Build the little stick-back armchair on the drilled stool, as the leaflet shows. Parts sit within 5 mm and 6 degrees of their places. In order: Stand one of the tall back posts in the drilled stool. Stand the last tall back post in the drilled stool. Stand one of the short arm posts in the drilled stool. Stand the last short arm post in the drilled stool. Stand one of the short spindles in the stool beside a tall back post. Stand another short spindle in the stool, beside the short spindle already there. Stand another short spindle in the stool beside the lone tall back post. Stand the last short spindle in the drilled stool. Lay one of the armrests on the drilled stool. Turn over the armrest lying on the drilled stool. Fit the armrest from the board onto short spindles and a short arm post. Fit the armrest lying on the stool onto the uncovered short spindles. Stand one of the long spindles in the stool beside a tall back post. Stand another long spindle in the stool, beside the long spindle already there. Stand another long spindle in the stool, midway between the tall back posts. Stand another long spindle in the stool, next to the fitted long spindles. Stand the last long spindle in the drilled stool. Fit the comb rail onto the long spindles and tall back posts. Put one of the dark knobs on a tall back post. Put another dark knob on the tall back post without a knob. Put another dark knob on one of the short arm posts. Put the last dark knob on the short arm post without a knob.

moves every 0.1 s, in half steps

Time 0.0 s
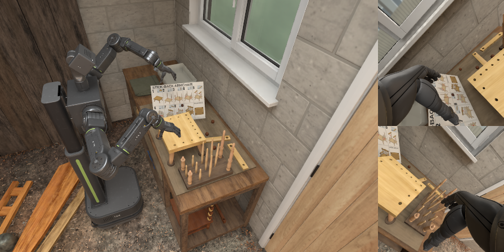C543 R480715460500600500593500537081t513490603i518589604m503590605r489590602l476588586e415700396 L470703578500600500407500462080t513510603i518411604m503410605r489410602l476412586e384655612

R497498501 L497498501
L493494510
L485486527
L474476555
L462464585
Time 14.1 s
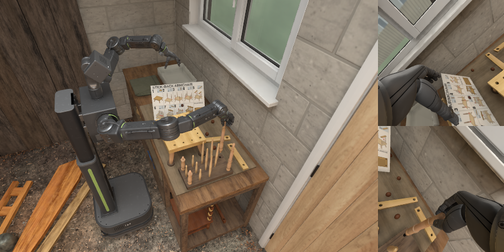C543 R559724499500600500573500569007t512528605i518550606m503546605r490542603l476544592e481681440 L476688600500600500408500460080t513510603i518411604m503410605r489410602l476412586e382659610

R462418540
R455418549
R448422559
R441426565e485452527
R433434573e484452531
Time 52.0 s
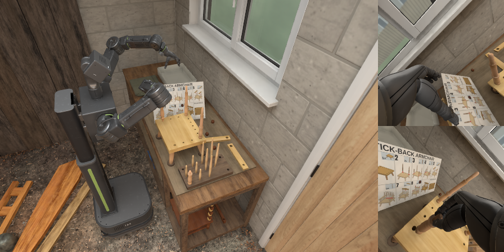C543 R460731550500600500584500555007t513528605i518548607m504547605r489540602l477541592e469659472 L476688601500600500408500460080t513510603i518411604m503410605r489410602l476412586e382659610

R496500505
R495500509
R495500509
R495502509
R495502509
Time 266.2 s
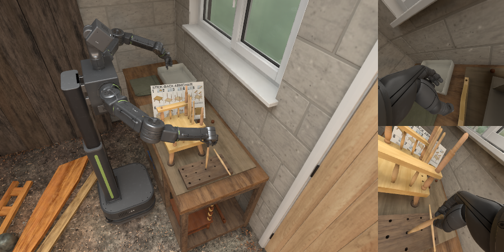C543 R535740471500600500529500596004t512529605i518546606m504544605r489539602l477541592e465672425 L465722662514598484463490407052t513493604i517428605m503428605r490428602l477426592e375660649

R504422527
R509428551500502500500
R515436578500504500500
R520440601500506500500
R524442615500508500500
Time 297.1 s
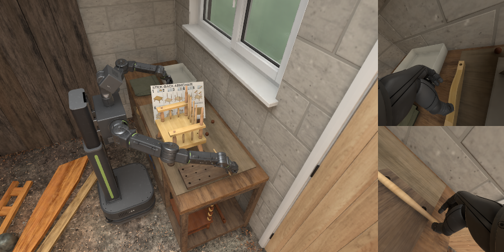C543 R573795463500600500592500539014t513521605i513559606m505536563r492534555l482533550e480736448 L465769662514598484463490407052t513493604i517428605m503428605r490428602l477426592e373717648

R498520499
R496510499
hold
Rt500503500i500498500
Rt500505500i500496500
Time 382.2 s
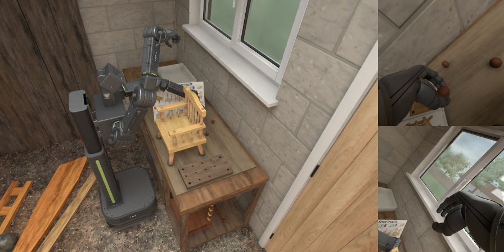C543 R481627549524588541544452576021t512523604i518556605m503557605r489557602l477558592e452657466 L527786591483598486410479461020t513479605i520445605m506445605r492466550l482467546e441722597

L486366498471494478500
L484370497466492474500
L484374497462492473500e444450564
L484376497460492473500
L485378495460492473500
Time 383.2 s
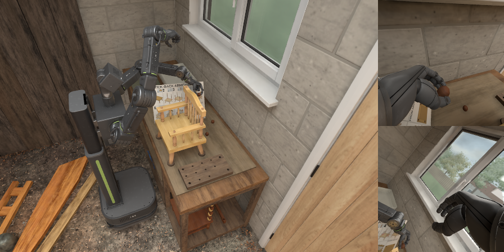C543 R481627549524588541544452576021t512523604i518556605m503557605r489557602l477558592e452657466 L523734588524576440410494457020t513479605i520445605m506445605r492466550l482466546e419704621

L485384495460492473500
L485384493460492473500
L480392489463492471500
L476398484463492471500
L468410475463492471500e458488520
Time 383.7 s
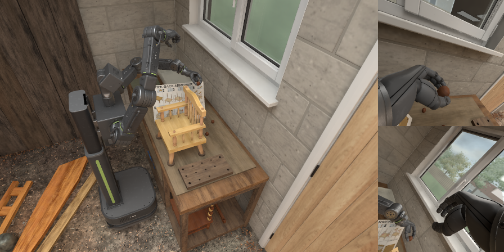C543 R481627549524588541544452576021t512523604i518556605m503557605r489557602l477558592e452657466 L520709586541550424412500452020t513479605i520445605m506445605r492466550l482466546e410702626

L462422469463492471500e455480517
L451442461465492472500e449470515
L442464450466494474500e450484518
L432484438467496477500
L424498429466496476500m500503500l500499499
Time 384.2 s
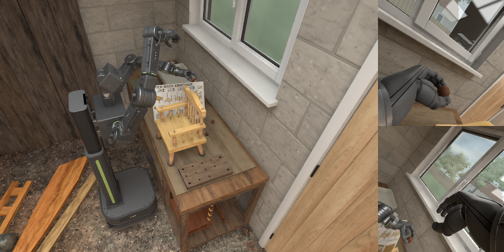C543 R481627549524588541544452576021t512523604i518556605m503557605r489557602l477558592e452657465 L511699578552524418415504447020t513479605i520445605m506445605r492466550l482466546e400699630

L426502436469496478500
L444506457476494482500
L466508474485496487500
L485508487492498493500
L494506494
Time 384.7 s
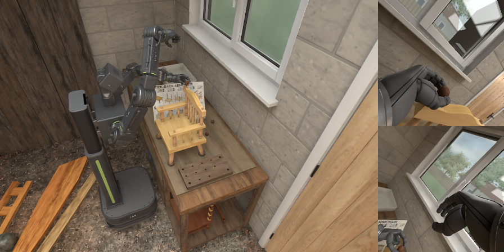C543 R481627549524588541544452576021t512523604i518556605m503557605r489557602l477558592e452657466 L501700569556505417417505444020t513478605i520445605m506445606r492465550l482466545e399717635

hold
hold
hold
L499506497503500499500
L499512497505500497500
L499518497505500497500
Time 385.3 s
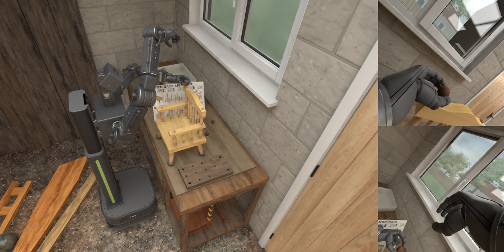C543 R481627549524588541544452576021t512523604i518556605m503557605r489557602l477558592e452657465 L501701569556504417417505444020t513478605i520445605m506445606r492465550l482466545e399719635

L499520497
L499520497
L499518497
L499514497
Le502518501
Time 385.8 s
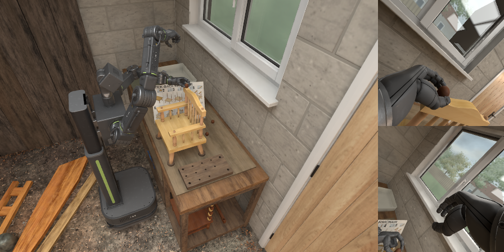C543 R481627549524588541544452576021t512523604i518556605m503557605r489557602l477558592e452657465 L501705569556505417417507444020t513478605i520445605m506445606r492465550l482466545e399722635

hold
hold
Li500502500m499504498
hold
hold
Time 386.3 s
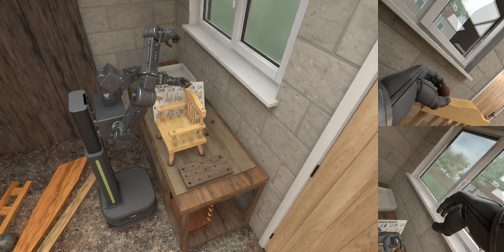C543 R481627549524588541544452576021t512523604i518556605m503557605r489557602l477558592e452657466 L501706569556505417417507444020t513478605i520445605m505445606r492465550l482466545e399723635

Lt500496499i500501499m500502499
Lt499500500i500500499m501500500
Lt500501500i500499500m500499500
Lt500502500i500498500m500498500
Lt500502500i500498500m500498500
Lt500503500i500497500m500497500
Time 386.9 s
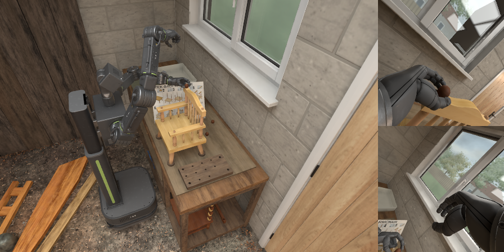C543 R481627549524588541544452576021t512523604i518556605m503557605r489557602l477558592e452657466 L501706569556505417417507444025t513480605i520443605m506443606r492465550l482466545e399723635

Lt500504500i500495500m500494500r500500502l500500501
Lr500501503l500500502
Lr500502503l501501504
Lm500499500r500501503l501502503
L499490497t500503500i500497501m500498500l501501502
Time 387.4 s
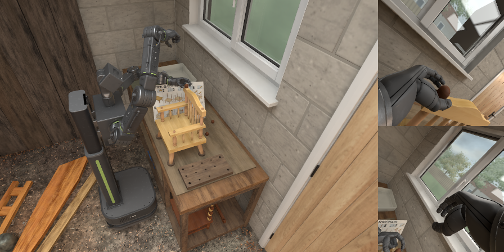C543 R481627549524588541544452576021t512523604i518556605m503557605r489557602l477558592e452657466 L501706569556505417417507444034t513484605i520438605m506437606r492467553l482467549e399723635

L499474497l500500501
L493458502i500498500r500500501l500500501
L481448507
L460448519r500499501
L435454534e429466517
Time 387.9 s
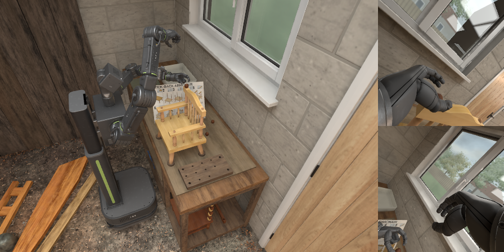C543 R481627549524588541544452576021t512523604i518556605m503557605r489557602l477558592e452657466 L497697571556505417417507444038t512487605i520435605m506435606r492467555l482467550e396718636

L416460547e403468520
L408464550
L416470545
L435478534
L458486520
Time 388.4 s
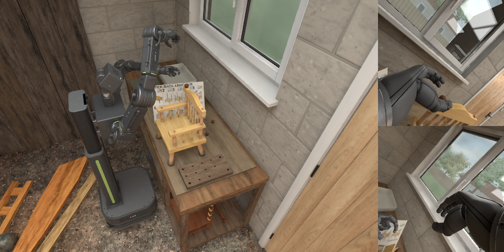C543 R481627550524588541544452576021t512523604i518556605m503557605r489557602l477558592e452657466 L480691580556505418417507444039t512487605i520435605m506435606r492466555l482467550e376714639

hold
hold
hold
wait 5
L499500496
hold
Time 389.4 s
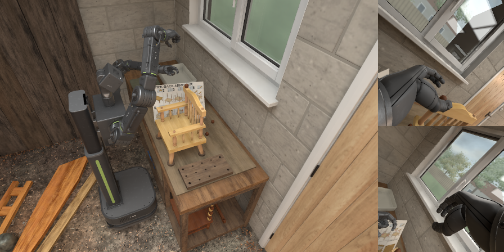C543 R481627550524588541544452576021t512523604i518556605m503557605r489557602l477558592e452657466 L479691581556505417417507444039t512487605i520435605m506435606r492466555l482467550e373714639

hold
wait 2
B499501494
L499498497 B497502485
B495504473
B493505463
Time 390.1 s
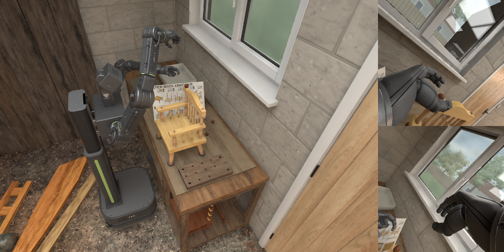C543 R482627546526588540547452574021t512523604i518556605m503557605r489557602l477558592e449657463 L481691577553505415415507448039t512487605i520435605m506435606r492466555l482467550e377714639

B492507453
B490508444
B488510435
B487511429
B487512424
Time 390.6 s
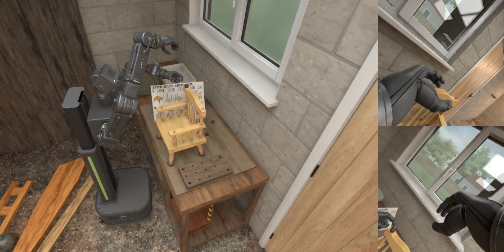C543 R480627525534588534562452562021t512523604i518556605m503557605r489557602l477558592e431657451 L486691556534505406406507467039t512487605i520435605m506435606r492466555l482467550e398714639

B486512421
B486512418
B486512418
B486512419
B486512422
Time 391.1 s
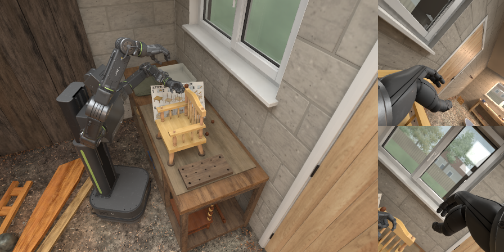C543 R472627498542588523577452542021t512523604i518556605m503557605r489557602l477558592e403657441 L487691525505505400400507496039t512487605i520435605m506435606r492466555l482467550e427714630

B487511426
B488510432
B489509439
B490508447
B492506457
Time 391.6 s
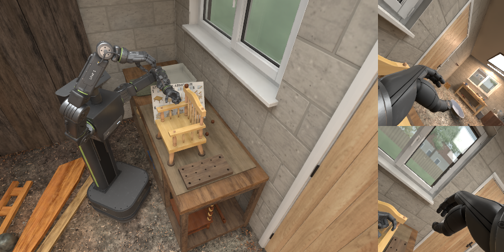C543 R459627478547588512585452522021t512523604i518556605m503557605r489557602l477558592e379657440 L480691502481505402402507520039t512487605i520435605m506435606r492466555l482467550e447714618

B494505467
B496503478
B498502489
hold
hold
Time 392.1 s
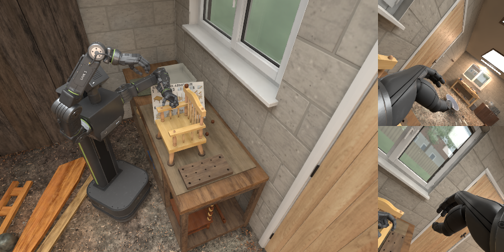C543 R455627473547588508586452516021t512523604i518556605m503557605r489557602l477558592e372657441 L477691495474505404404507527039t512487605i520435605m506435606r492466555l482467550e453714613

hold
hold
L509496511504498499500i500499500m500499500
L526496525511498499500
L554494547520496498500
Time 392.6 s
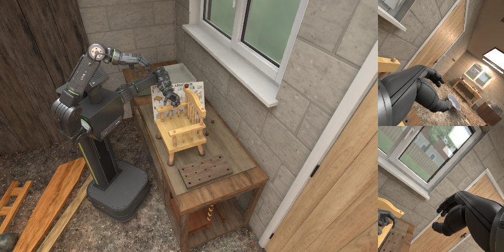C543 R455627473547588508586452516021t512523604i518556605m503557605r489557602l477558592e372657441 L480691497475509404404506526039t512487605i520435605m506434606r492466555l482467550e452713614

L575494566528494498500
L590492579532492498500
L593492584535494496500
L593494584537494497500
L593494584537494497500
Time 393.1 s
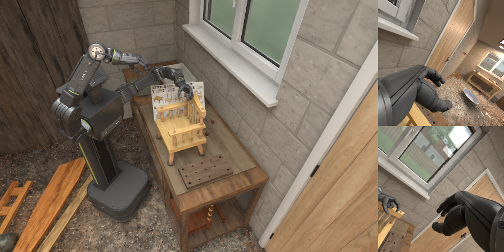C543 R455627473547588508586452516021t512523604i518556605m503557605r489557602l477558592e372657441 L500690514480532407403502522039t512487605i520435605m506434606r492466555l482467550e449712617

L593496584537492497500
L595500585537492497500e516480478
L593510584539492498500e517476474
L588520585541492496500e517476472
L580536586541490496500e513486479
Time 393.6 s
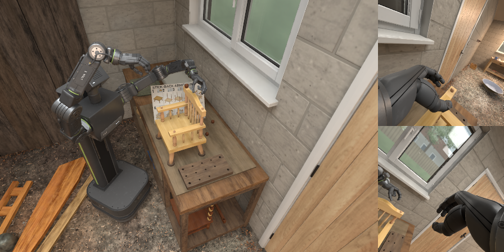C543 R455627473547588508586452516021t512523604i518556605m503557605r489557602l477558592e372657440 L519692531484554417402499518039t512487605i520435605m506434606r492466555l482467550e452708612

L571550586541490496500e509490484
L562568583541490496500
L554580580541490496500
L547588578539490496500
L541594576539490496500
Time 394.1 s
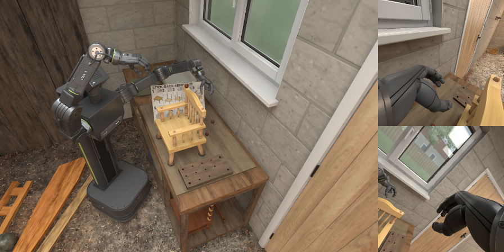C543 R455627473547588508586452516021t512523604i518556605m503557605r489557602l477558592e372657440 L534709551491577437401497510039t512487605i520435605m506434606r492466555l482467550e453708611

L538596573537492497500
L536596572537492497500
L536596572537492497500
L536596572539492498500
L536598572539492498500
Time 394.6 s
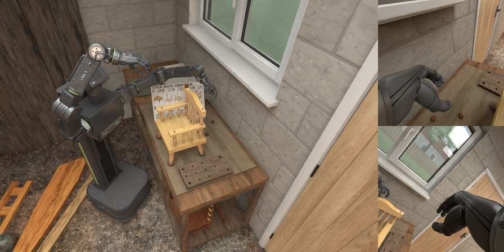C543 R455627473547588508586452516021t512523604i518556605m503557605r489557602l477558592e372657440 L542731568495591459400496504039t512487605i520435605m506434606r492466555l482467550e453712612

L536598572537492497500e508512494
L536596572537492497500
L536596572537492497500
L534598570537492497500
L532602565535492496500
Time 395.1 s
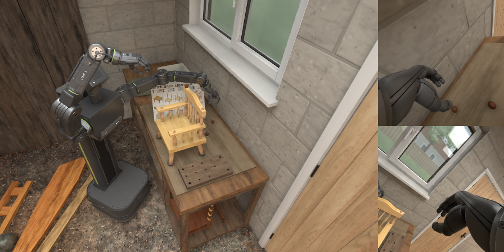C543 R455627473547588508586452516021t512523604i518556605m503557605r489557602l477558592e372657440 L551752584498599484400498498039t512487605i520435605m506434606r492466555l482467550e455716610

L528608557530494497500
L523614547527494496500
L516622535518496497500
L508626521511498497500e517538480
L503628509
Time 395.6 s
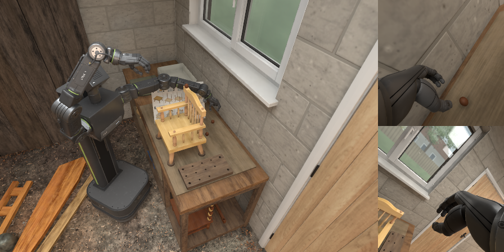C543 R455627473547588508586452516021t512523604i518556605m503557605r489557602l477558592e372657440 L555778593499600499400499494039t512487605i520435605m506434606r492466555l482467550e458723607

L499624502
L498606499
L496580499
L496546499
L496520499
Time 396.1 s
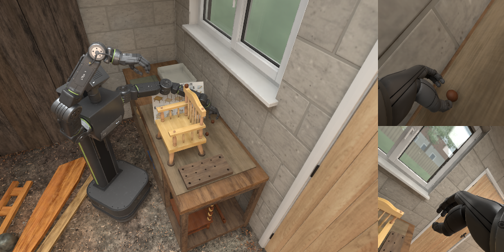C543 R455627473547588508586452516021t512523604i518556605m503557605r489557602l477558592e372657440 L555797594500600500400500494039t512487605i520435605m506434606r492466555l482467550e460731602

hold
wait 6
L498496499
hold
hold
hold
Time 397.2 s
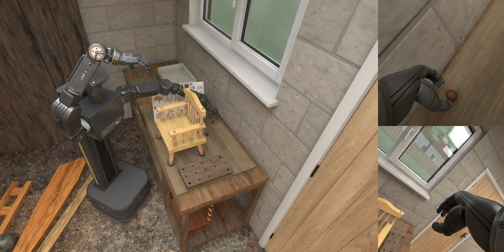C543 R455627473547588508586452516021t512523604i518556605m503557605r489557602l477558592e372657440 L555797594500600500400500494039t512487605i520435605m506434606r492466555l482467550e461732602

L497512497
L497528497
L499540497502500501500
L499542497
L499528497
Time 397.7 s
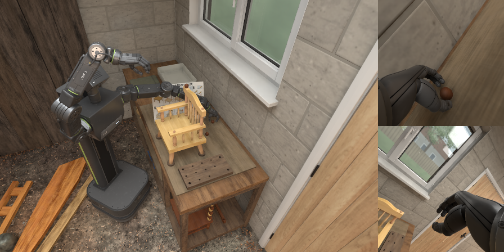C543 R455627473547588508586452516021t512523604i518556605m503557605r489557602l477558592e372657440 L556804593499600500400499494039t512487605i520435605m506434606r492466555l482467550e462735599

L497514497
hold
L496498499t500496500i500503500m500504500
Lt500494500i500505500m500506500
hold
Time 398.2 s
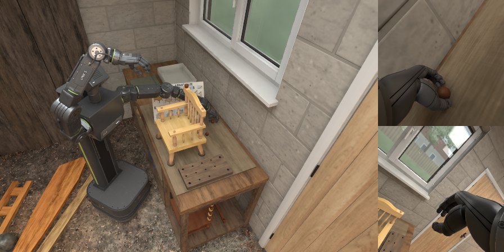C543 R455627473547588508586452516021t512523604i518556605m503557605r489557602l477558592e372657440 L556805593500600500400500494032t512483605i520438605m506438606r492466555l482467550e462736598

Lt500495500i500505500m500506500
Lt500495500i500505500m500506500
Lt500495500i500505500m500506500
Lt500495500i500505500m500506500
Lt500500499i500505500m500501499
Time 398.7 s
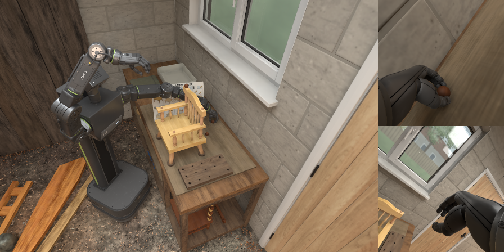C543 R455627473547588508586452516021t512523604i518556605m503557605r489557602l477558592e372657440 L556805593500600500400500494021t513479605i520445605m506445607r492466555l482467550e462736598

Li500505500
Lt500495499i499501500m500504499
Lt501489498i499501499m499506499r500500499l500500499
Lr500500497l500500498
L496494499i500502499
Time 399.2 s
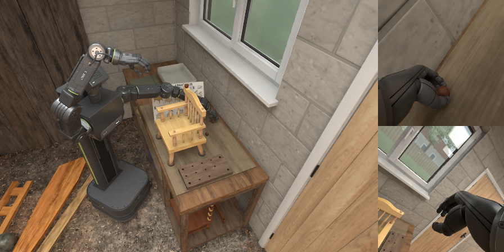C543 R455627473547588508586452516021t512523604i518556605m503557605r489557602l477558592e372657440 L556805593500600500400500494019t513477605i520446605m505445606r492466553l482467548e462736598

L498476499m500506497l501500498
L498450499t500492498r500500498l501499498
L496416499i499503499r500500498e491452527
L496388499t500491498r500500498l500500498
L496370501r500499498l500500498
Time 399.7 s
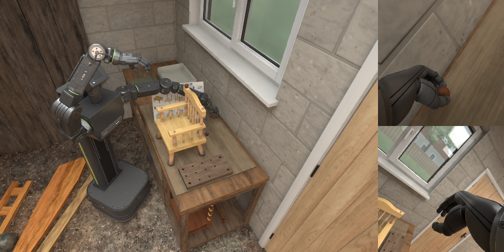C543 R455627473547588509586452516021t512523604i518556605m503557605r489557602l477558592e372657440 L556791593500600500400500494019t513478605i520446605m505445606r492466550l482466546e461730602

L496364499m500507498
L496362494t499489498r500499498
L494364487500502500500l500499499
L489366475500506500500r500499498
L481372460500510500500m500508497l500499499e495454503
